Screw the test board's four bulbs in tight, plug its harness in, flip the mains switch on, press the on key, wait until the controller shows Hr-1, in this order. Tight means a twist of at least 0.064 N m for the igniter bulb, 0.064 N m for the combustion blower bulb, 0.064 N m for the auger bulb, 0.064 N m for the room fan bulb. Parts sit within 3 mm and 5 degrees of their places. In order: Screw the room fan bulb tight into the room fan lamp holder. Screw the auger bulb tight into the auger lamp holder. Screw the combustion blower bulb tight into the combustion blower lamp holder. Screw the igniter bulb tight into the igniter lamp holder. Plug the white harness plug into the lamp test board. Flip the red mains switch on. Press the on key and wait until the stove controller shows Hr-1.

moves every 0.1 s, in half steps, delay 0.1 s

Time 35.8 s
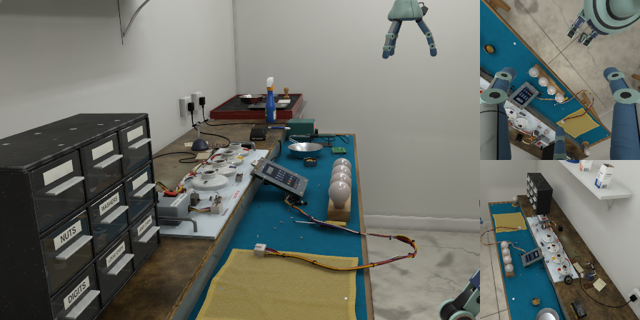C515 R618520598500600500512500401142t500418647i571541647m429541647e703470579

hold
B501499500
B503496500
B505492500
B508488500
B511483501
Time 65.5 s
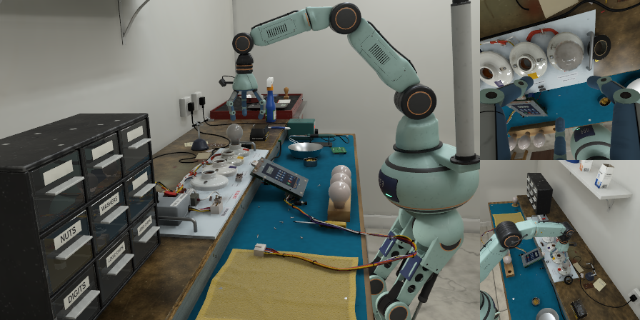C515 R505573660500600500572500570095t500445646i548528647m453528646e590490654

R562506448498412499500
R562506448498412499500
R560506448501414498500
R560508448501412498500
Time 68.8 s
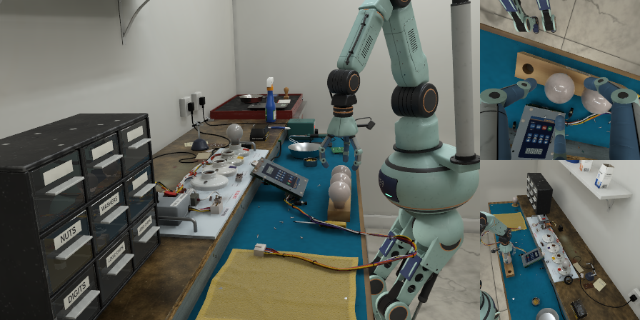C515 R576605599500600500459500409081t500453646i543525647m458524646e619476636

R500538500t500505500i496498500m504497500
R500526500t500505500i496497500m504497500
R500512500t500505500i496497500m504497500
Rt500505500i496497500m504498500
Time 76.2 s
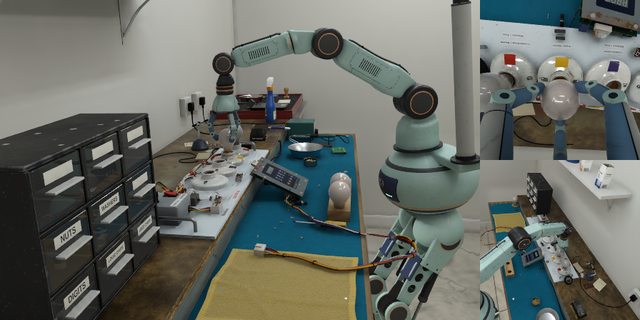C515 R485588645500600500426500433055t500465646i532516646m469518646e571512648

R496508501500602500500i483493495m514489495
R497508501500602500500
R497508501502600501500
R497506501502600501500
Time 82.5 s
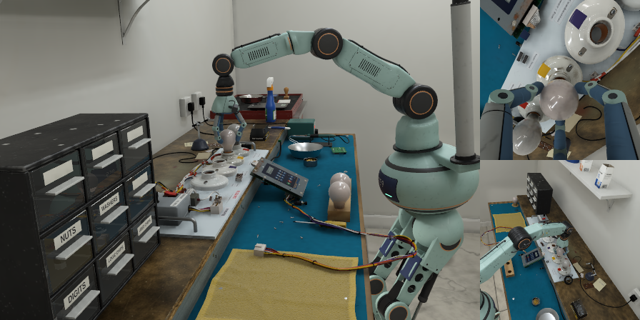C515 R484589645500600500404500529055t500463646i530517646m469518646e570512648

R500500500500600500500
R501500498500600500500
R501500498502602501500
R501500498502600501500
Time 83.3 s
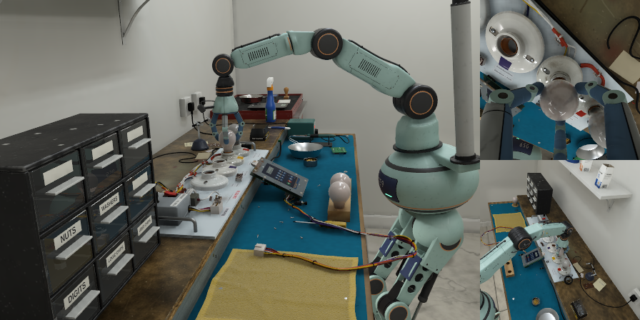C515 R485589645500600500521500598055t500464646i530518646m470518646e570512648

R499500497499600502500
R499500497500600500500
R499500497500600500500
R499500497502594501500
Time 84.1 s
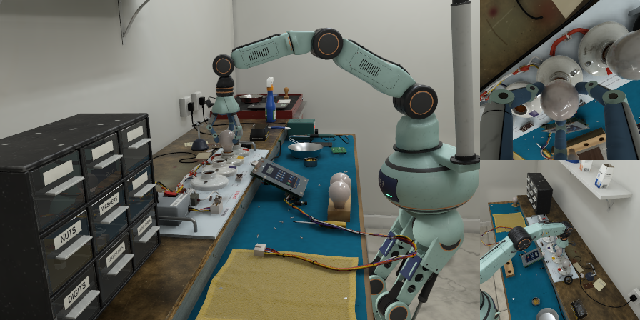C515 R485589645500600500597500524055t500464646i530518646m470519646e570512648

Rt500508498i487493496m512491496
R498498499500496500500t500503499i495498499m504497499
Rt500499500i501500500m499501500
R498500499500492500500t500497500i503501500m497502500
R498500499500468500500t500496500i503501500m497502500
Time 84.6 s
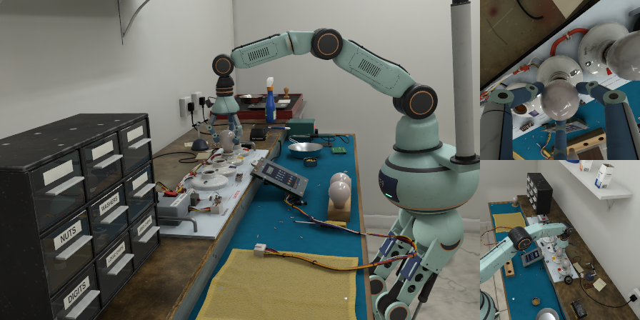C515 R485589645500600500597500526059t500463646i532519647m468520646e570512648

R500500500500440500500m498501500
R500500500500420500500t500499500
R500500500500406500500t500499500i502501500m498500500
R500500500500402500500
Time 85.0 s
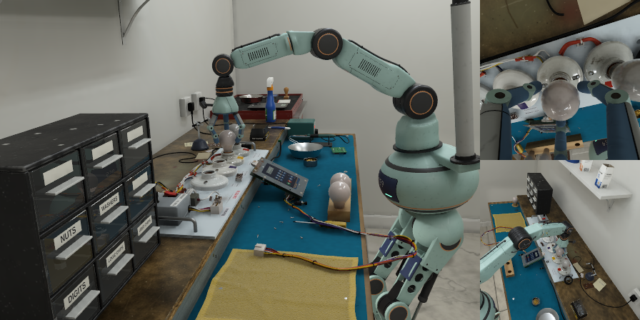C515 R484589645500600500580500560064t500460646i534520647m466521646e570512648

R500500500498402499500
R500500500498398499500
R500500500500400500500
R500500500500400500500
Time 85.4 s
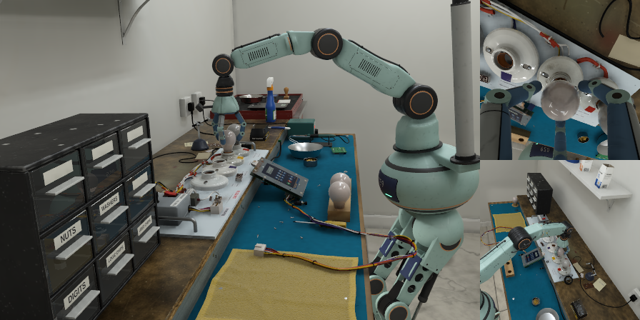C515 R484589645500600500518500598066t500459646i535521646m465521646e570512648

R500500500500400500500
R500500500500400500500
R500500500500400500500
R500500500501400498500
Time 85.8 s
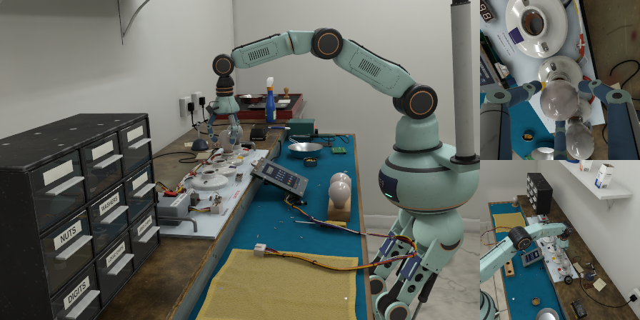C515 R484589645500600500439500579066t500459646i535521646m465521646e571512648

R500500500501400498500
R500500500498402499500
R500500500498400499500
R500500500500400500500
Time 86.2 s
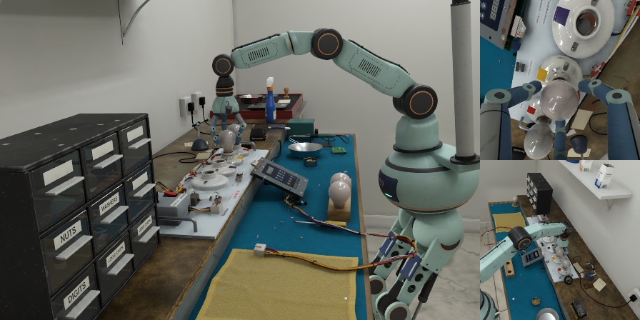C515 R484589644500600500403500526066t500459646i535521646m465521646e571512648

R500500500500400500500
R500500500500400500500
R500500500500408500500
R500500500500442500500
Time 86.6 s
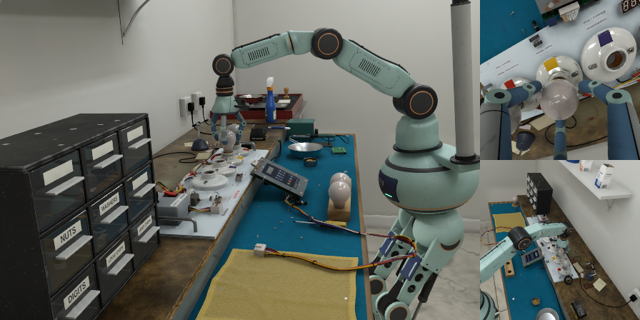C515 R484589645500600500416500446066t500459646i535521646m465521646e571512648

R500500500500478500500
hold
hold
Rt500504500i496497500m504497500
R500500500500502500500
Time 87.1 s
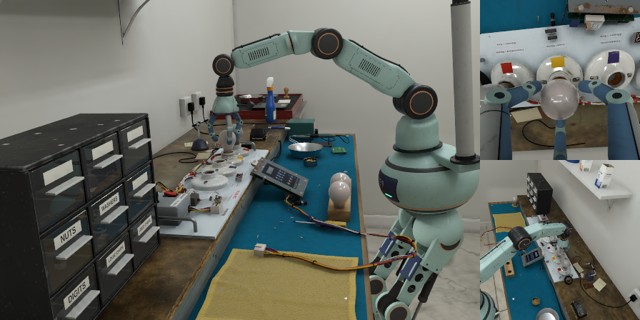C515 R484589645500600500427500432066t500459646i535521646m465521646e571512648

R500500500500504500500
R500500500500508500500t500499500i496498500m504497500
R500500500500530500500i500501500
R500500500500558500500t500502500i497498499
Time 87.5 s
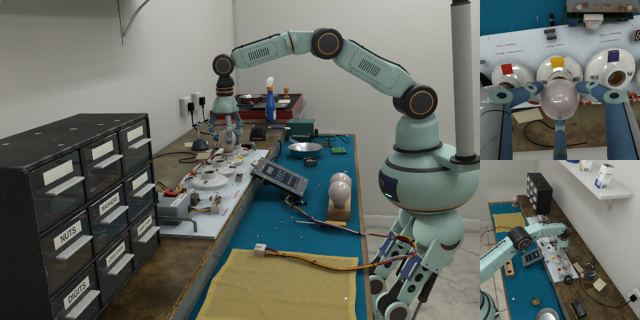C515 R484589645500600500425500434059t500462646i532518647m468519646e571512648

R500500500500580500500t500508499i490495497m509495497
R500500500500594500500t500513497i484491495m515491495
R500500500500600500500t500513497i483490495m517490494
R500500500500600500500
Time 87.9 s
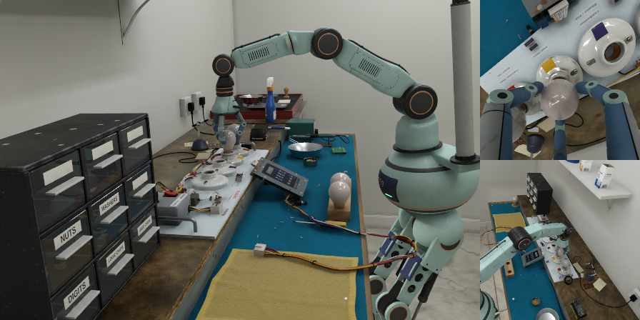C515 R484589645500600500400500492056t500463646i530518646m470518646e570512648

R500500500500600500500i484491495
R501500498500600500500
R501500498500600500500
R501500498502602501500
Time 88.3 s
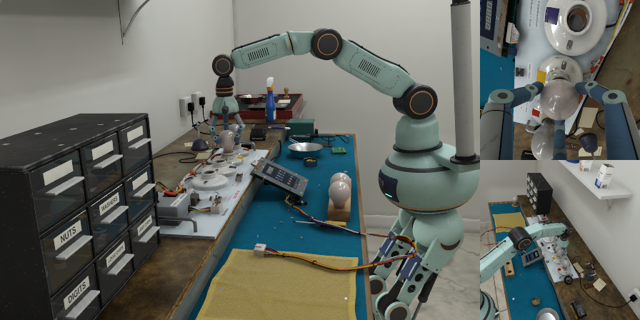C515 R484590645500600500421500562055t500463646i530518646m469518646e570512648

R501500498502602501500
R501500498500600500500
R501500498500598500500
R499500497500600500500
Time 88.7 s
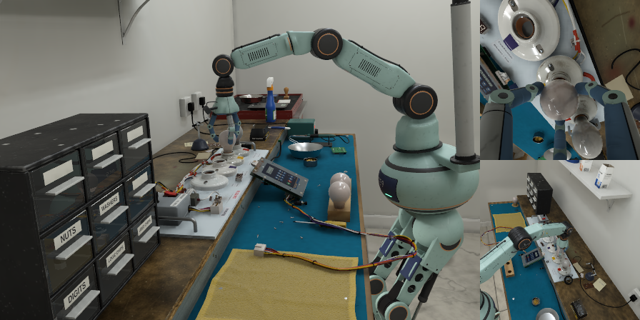C515 R485590645500600500485500599055t500464646i530518646m469518646e570512648

R499500497502600501500
R499500497502600501500
R499500497499600502500
R499500497499600502500
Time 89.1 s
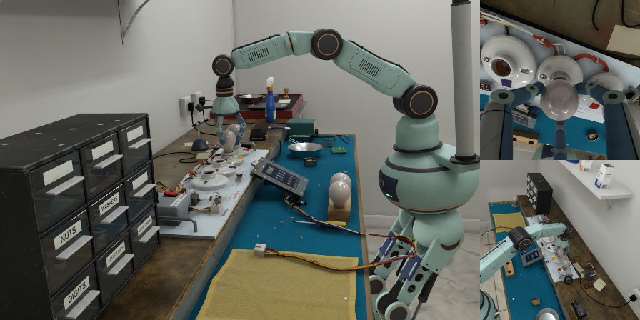C515 R485590645500600500556500583055t500464646i530518646m470519646e571512648

R498500499500600500500
R498500499500594500500
R499500497500558500500i480498494m512481494
R499498496500524500500i479503495m508476495
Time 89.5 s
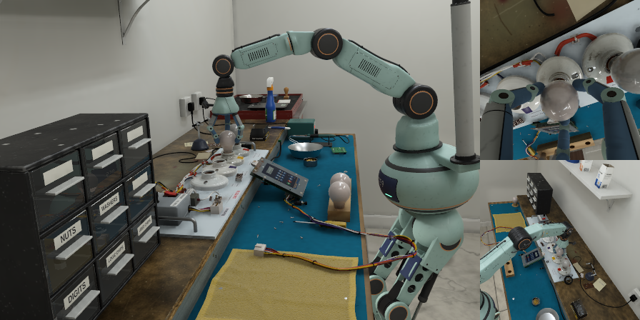C515 R485590645500600500596500529055t500464646i533510646m475527646e570512648

R499498496t500511497i479506495m506474495
Ri479508495m505473494
hold
hold
